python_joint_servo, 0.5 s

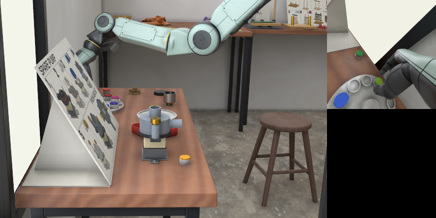R joints 16 36 63 28 -74 -50, 763 -90 43, 0 0 -100, 85 53 0, 21, tips 20 29 148, 20 84 150, 9 53 79, -13 50 70. Torso joints 647. Base. Camera 331 1424 466, 9 -96 -28, -100 -10 2
arm.servo_j([0.282, 0.631, 1.099, 0.484, -1.296, -0.871])
arm.gripper.move(0.021)
arm.move_thumb(0.020, 0.029, 0.148)
arm.move_index(0.020, 0.084, 0.150)
arm.move_middle(0.009, 0.053, 0.079)
arm.move_ring(-0.013, 0.050, 0.070)
torso.move(0.647)
base.move(0.000, 0.000, 0.000)

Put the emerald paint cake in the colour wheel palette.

arm.servo_j([0.157, 0.567, 1.251, 0.418, -1.323, -0.717])
arm.gripper.move(0.024)
arm.move_thumb(0.020, 0.026, 0.148)
arm.move_index(0.020, 0.086, 0.150)
arm.move_middle(0.008, 0.052, 0.089)
arm.move_ring(-0.013, 0.048, 0.080)
